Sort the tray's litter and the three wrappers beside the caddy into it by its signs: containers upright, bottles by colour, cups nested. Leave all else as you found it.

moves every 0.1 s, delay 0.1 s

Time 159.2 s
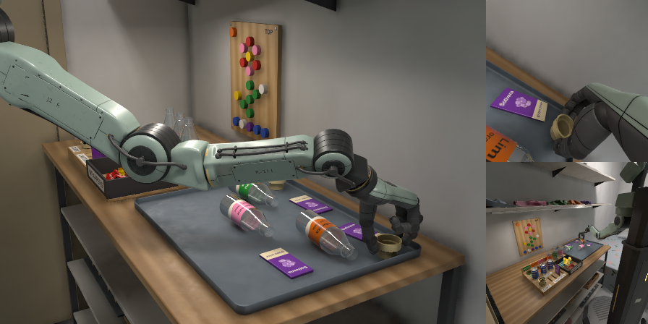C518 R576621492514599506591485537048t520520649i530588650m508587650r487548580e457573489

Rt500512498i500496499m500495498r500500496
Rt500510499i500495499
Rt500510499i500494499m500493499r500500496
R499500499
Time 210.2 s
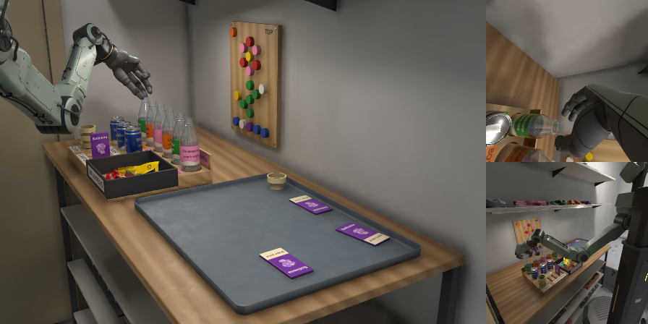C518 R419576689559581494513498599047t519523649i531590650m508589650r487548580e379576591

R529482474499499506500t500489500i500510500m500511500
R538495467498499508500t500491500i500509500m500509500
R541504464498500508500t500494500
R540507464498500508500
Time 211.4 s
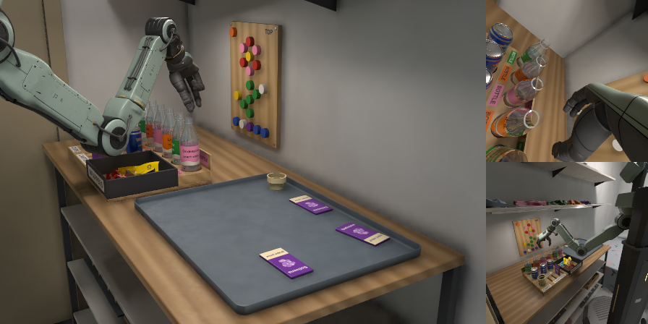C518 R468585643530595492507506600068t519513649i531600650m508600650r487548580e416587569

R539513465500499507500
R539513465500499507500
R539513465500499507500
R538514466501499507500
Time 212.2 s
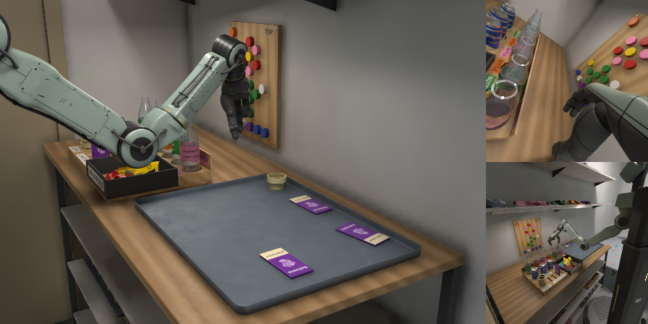C518 R500597614511599495502504600068t519513649i531600650m508600650r487548580e438585548

R537517465502499505500
R537518466502500505500
R536521467502500504500
R533522469502500503500
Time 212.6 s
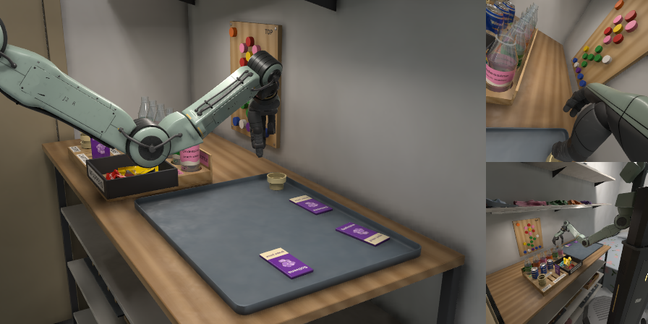C518 R516605599503600499501501600068t519513649i531600650m508600650r487548580e447581538

R525520476501500502500
R517516484
R508509492500500500500
hold
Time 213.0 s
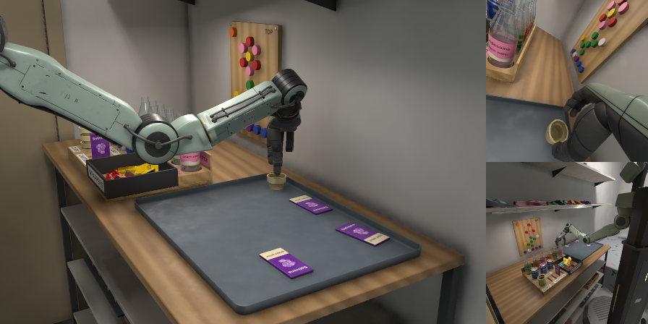C518 R524613591500600500501500600068t519513649i531600650m508600650r487548580e451578534

hold
R500505500
R500510501t500504500i500499500m500498500
R500512501t500507500i500496500m500495500
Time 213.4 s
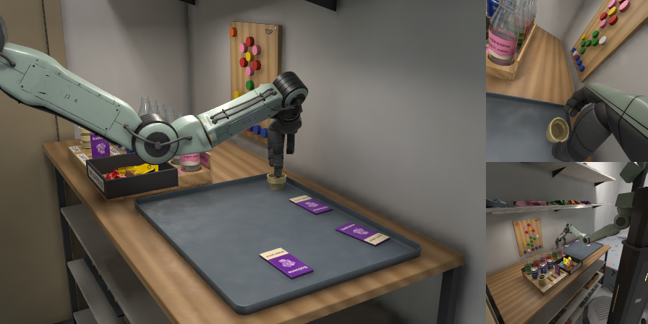C518 R525615591500600500501500600067t519513649i531600650m508599650r487548580e451578533

R500512500m500495500
R499512500i500496500m500495500
R500511500t500503500i500495500m500495500
R500506500t500503500i500495500m500495500
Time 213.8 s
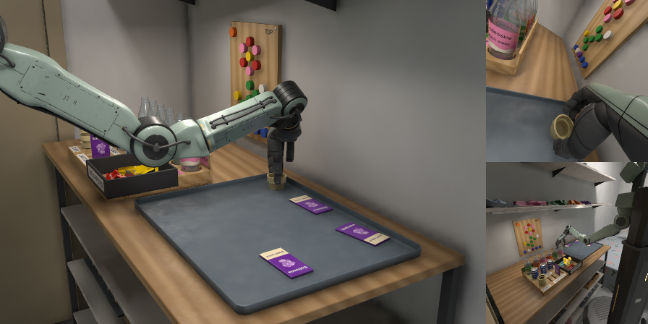C518 R525620591500600500501500600054t520520649i531594650m508592650r487548580e450580533

Rt500503500i500494500m500495500
Rt500504500i500494500m500494500
Rt500504500i500494500m500494500
Rt500499500i500497500m500499500
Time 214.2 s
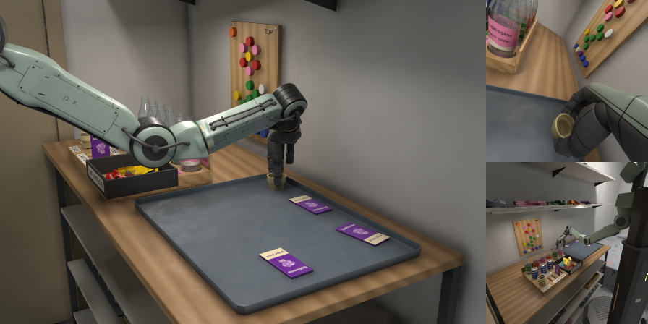C518 R524620591500600500501500600047t520522649i531588651m508587651r487548580e450580533

Rt500504499i500497499m500499499
Rt500508499i500496499m500498499r500501497
Rt501512498m500496498r500500496
R500498500i499495499
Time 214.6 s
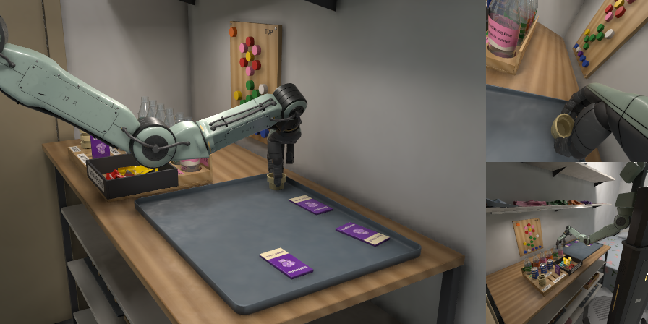C518 R524620591500600500501500600045t519523649i531587650m508587650r487549577e450580533

R500491500t501511499i499494499m500494499r500500497
R498482501500500499500r500500497
R490472507501500498500r500500497
R480465514502501498500r500501497
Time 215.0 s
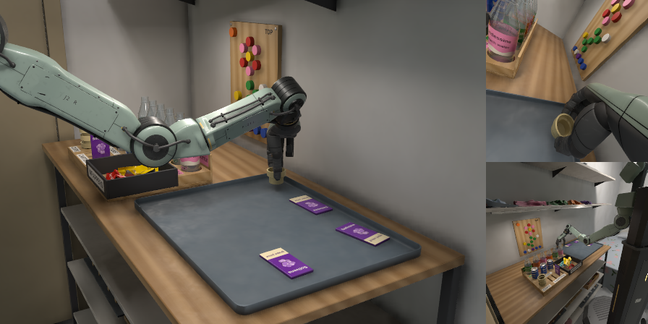C518 R523613592502600500501500600044t519524649i531587650m508586650r487549573e449580534

R471465520502501498500t501510498r500501497
R465468524502501498500
R462471526503501497500r500501497
R461473526503501497500
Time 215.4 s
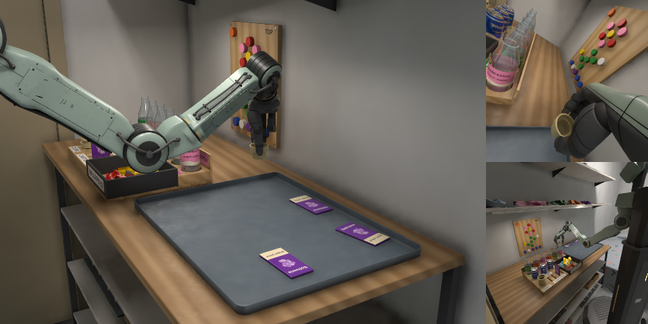C518 R508598603507600504503495600044t520524648i531587650m508586650r487550570e442586539

R459474527503501497500
R459475527503501497500r500501498
R459477526503501498500
R459476526504501498500
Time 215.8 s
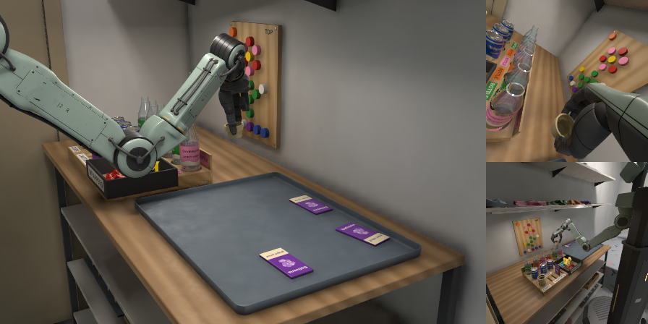C518 R490587615512599509504491599044t520524648i531587650m508586650r487551567e434590545

R459476526504501497500
R458477526504501497500
R457478526503501498500
R457479526503500499500
